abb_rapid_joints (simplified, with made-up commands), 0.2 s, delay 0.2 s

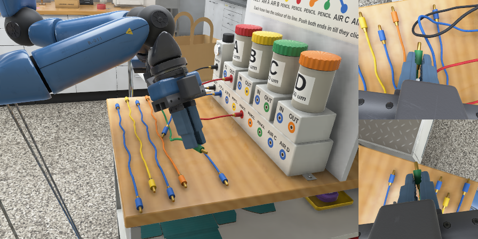R joints -15 -3 111 -32 -98 70, 456 -238 124, 25 -47 -85, -89 -46 -1, 11. L joints -29 2 101 -32 -100 90, 463 134 100, 28 45 -85, 91 -40 9, 11. Torso joints 831. Base. Camera 286 -693 415, 26 85 -46, 96 -27 5
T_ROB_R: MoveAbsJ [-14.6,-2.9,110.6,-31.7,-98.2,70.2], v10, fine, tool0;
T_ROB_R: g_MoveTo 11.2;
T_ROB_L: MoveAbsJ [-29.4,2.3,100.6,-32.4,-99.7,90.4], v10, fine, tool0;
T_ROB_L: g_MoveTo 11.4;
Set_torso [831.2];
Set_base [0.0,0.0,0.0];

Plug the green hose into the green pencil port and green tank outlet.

T_ROB_R: MoveAbsJ [-18.0,1.2,107.8,-28.3,-93.1,57.8], v300, fine, tool0;
T_ROB_R: g_MoveTo 0.1;
T_ROB_L: MoveAbsJ [-32.1,-2.9,112.4,-30.7,-95.7,76.9], v300, fine, tool0;
T_ROB_L: g_MoveTo 0.0;
